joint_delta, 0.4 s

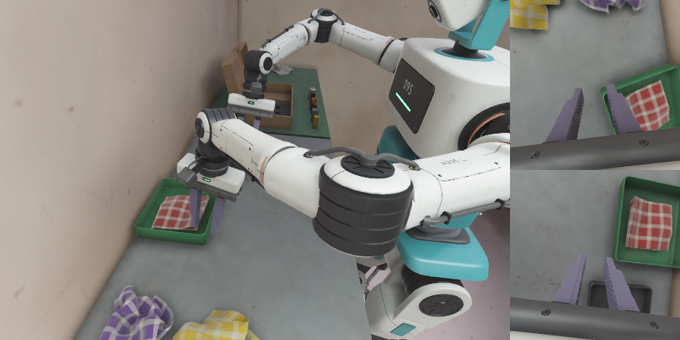R joints 104 36 -111 96 107 -59 -35, 506 -93 162, 9 32 -94, 100 -2 9, 30. L joints 95 33 -102 86 -92 76 133, 556 171 130, 15 0 -99, 97 -17 15, 38. Torso joints 388. Base. Camera 408 623 624, 7 -81 -58, -99 -12 4

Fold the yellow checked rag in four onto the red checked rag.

R427639565539594537355509 L513637502559522530328503 B500500500
